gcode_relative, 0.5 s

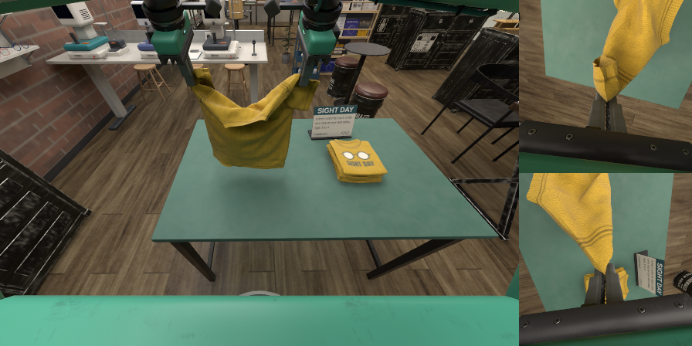R 611 -111 391, 27 1 -96, 96 9 27, 3. L 615 176 391, 27 0 -96, -96 3 -27, 4. Base. Head 0 49. Camera 134 1 578, 66 0 -75, 0 -100 0

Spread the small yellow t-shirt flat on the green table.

T1 G91 G1 X-1.0 Y-5.8 Z60.9 A0.8 B-3.3 C-4.4 S0.0
T2 G91 G1 X-6.0 Y6.4 Z61.4 A-0.3 B-3.3 C1.9 S0.0
